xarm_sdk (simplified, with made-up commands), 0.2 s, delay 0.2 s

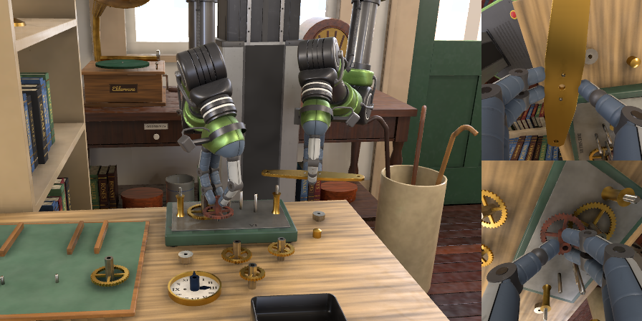R 446 -293 80, -6 -2 -100, -94 -33 7, 2, tips 0 -10 146, 12 9 147, -12 9 147. L 398 -79 88, -2 2 -100, 88 -47 -3, 32, tips 0 25 146, 12 -24 146, -12 -24 146. Base. Camera 1266 -558 441, -89 33 -32, 34 94 2
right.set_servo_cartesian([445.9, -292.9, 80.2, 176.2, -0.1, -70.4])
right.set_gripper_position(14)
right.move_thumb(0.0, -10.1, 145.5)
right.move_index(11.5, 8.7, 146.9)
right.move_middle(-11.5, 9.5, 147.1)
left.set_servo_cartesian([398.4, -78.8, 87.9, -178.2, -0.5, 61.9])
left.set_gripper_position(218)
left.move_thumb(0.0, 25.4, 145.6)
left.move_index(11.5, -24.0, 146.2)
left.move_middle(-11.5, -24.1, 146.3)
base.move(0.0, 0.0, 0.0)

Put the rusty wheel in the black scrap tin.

right.set_servo_cartesian([445.8, -292.8, 116.0, 176.3, -0.1, -70.4])
right.set_gripper_position(0)
right.move_thumb(0.0, -6.0, 144.1)
right.move_index(11.5, 5.0, 145.7)
right.move_middle(-11.5, 5.3, 145.3)
left.set_servo_cartesian([398.5, -78.6, 88.9, -178.2, -0.5, 61.9])
left.set_gripper_position(117)
left.move_thumb(0.0, 6.5, 139.6)
left.move_index(11.5, -8.5, 141.4)
left.move_middle(-11.5, -8.9, 141.9)
base.move(0.1, 0.0, 0.0)
